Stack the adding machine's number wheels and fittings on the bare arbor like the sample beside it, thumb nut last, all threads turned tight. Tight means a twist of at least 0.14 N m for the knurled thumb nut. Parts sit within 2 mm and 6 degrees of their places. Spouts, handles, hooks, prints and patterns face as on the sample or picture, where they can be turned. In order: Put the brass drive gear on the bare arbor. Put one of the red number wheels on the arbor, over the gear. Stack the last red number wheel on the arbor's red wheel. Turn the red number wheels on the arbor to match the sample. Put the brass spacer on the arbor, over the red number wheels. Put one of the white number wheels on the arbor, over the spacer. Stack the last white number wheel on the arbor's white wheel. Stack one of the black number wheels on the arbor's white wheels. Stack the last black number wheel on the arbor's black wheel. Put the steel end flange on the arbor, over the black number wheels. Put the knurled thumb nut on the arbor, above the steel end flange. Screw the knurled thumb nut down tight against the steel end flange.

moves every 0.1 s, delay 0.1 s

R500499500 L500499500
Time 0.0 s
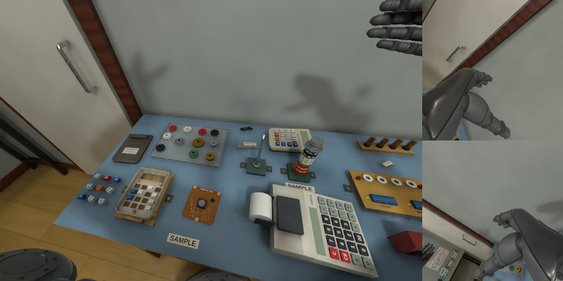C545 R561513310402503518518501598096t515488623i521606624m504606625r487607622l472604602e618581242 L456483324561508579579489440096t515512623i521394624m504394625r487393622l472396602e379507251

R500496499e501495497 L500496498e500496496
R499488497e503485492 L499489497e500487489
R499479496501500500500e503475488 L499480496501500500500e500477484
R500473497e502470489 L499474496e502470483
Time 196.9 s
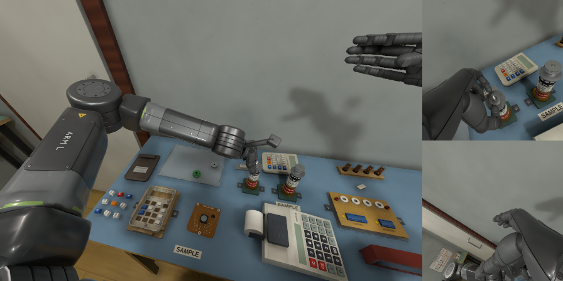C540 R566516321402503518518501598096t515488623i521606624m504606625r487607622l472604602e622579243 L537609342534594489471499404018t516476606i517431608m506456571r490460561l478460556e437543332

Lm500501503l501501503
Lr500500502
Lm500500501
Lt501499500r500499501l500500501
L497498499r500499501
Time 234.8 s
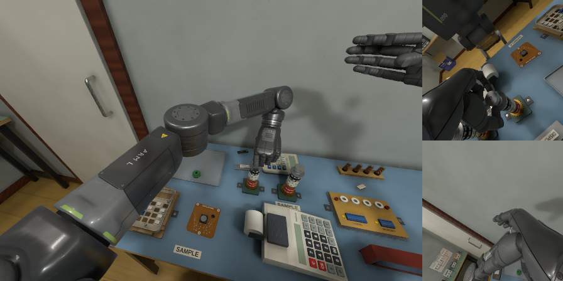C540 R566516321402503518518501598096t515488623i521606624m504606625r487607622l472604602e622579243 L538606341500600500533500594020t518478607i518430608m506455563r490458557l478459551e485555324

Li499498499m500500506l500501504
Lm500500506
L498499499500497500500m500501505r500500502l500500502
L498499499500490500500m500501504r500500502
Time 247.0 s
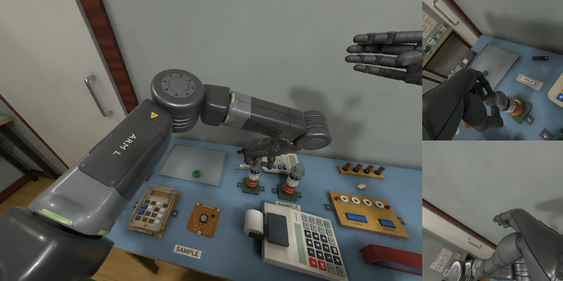C540 R566516321402503518518501598096t515488623i521606624m504606625r487607622l472604602e622579243 L537606341500600500582500443014t517474607i517433609m507457574r490460566l479461559e482538323

Lt500497498i501505497m500500499r500500499
Lt501491494i503513492m500500497r500500497l501499498
Lt501483491i504519488
Lm500500497r500500497l501500497
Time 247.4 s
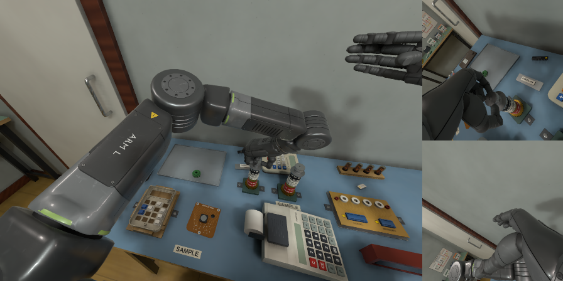C540 R566516321402503518518501598096t515488623i521606624m504606625r487607622l472604602e622579243 L537606341500600500582500443013t517474606i518434608m507457571r490460564l479460558e482538323

L499498499500502499500t502480491i504520489m500500497r500500497l500500498
L499498499500518499500m500500497r500500497l500500498
L498498500500538500500m500500497r500500497l500500498e479485505
L498499500500550500500
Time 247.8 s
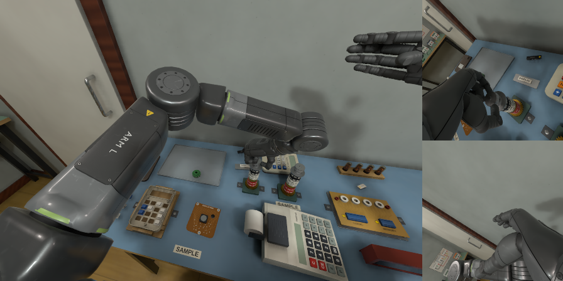C540 R566516321402503518518501598096t515488623i521606624m504606625r487607622l472604602e622579243 L537606341501600500564499423013t517474607i517434608m507457568r490460560l479461555e477535325

L499499500500553500500m500500497r500499497l500499498
L499499500500554500500e458490508
L499499500500554500500m500500497l500499498
L499499500500553500500m500499498r499499498l500499498
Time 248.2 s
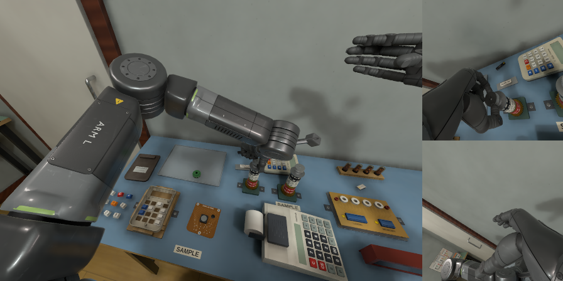C540 R566516321402503518518501598096t515488623i521606624m504606625r487607622l472604602e622579243 L537606342500600499490499400013t517474607i517434608m507457564r490459558l479459553e460531328

L499499500500552500500e454504505
L500499500500550499500
L500499499500547499500m500499499r500498499e468502500
L499499499500543500500e479498498
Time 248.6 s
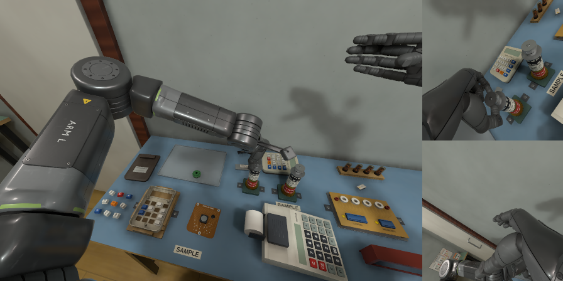C540 R566516321402503518518501598096t515488623i521606624m504606625r487607622l472604602e622579243 L537607342500600499426499432014t517473607i517434608m507455563r490458556l478459551e444533330

L499499499500538500500
L500499499500533499500
L500499499500532499500
L500499499500534499500e494536507
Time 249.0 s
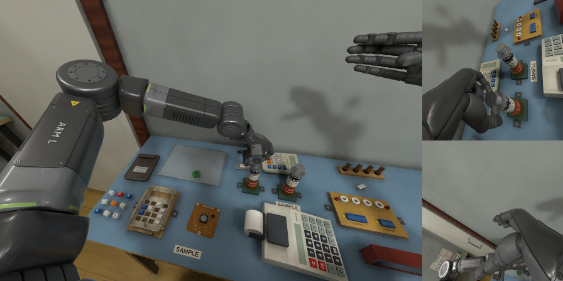C540 R566516321402503518518501598096t515488623i521606624m504606625r487607622l472604602e622579243 L537606342500600500403500477014t517474607i517434608m507455562r490457556l478459551e438536330

L500499499500536500500e498551508
L500499499500538500500e506554506
L499499499500543500500
L499499499500548500500
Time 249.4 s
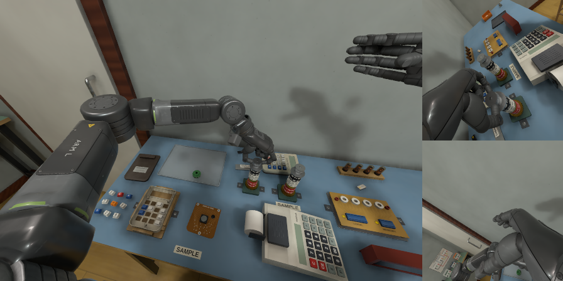C540 R566517321402503518518501598096t515488623i521606624m504606625r487607622l472604602e622579243 L538607342500600499405500532013t519473607i517435608m507455562r490457556l478459551e441556333

L499499498501552500500
L499498498501554500500
L500498500501554500500e560498495
L501498500500551500500
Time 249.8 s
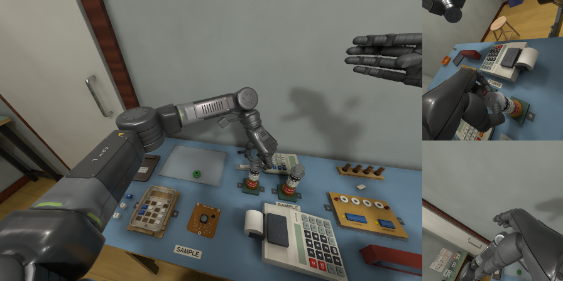C540 R566516321402503518518501598096t515488623i521606624m504606625r487607622l472604602e623579243 L537607341500600499454500589011t522471606i518436607m507455562r490457556l478459551e461560332

L502497500501533500500
hold
L502497501t493484492
hold
